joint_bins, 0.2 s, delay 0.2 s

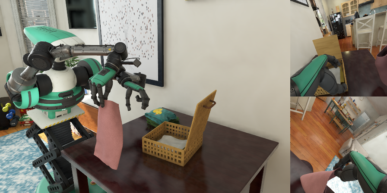R joints 147 -5 -133 53 114 -115 114, 585 -102 1054, -11 -11 -99, 10 -99 10, 0, tips 14 39 125, 25 49 125, 7 52 126, -10 43 56, -22 41 51. L joints 83 50 -54 127 40 -86 89, 568 108 967, 33 -34 -88, -92 -34 -21, 60, tips 15 -9 124, 24 -84 125, 6 -84 125, -10 -40 66, -21 -39 60. Torso joints 139. Camera 1264 -603 1352, -63 71 -32, 75 66 -3

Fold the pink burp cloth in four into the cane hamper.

128 128 128 128 128 128 128 0 128 128 128 128 128 128 128 128 128 128 128 128 128 128 128 128 128 128 128 128 128 128 159 128 128 128 128 128 128 128 128 128 128 128 128 128 128 128 128
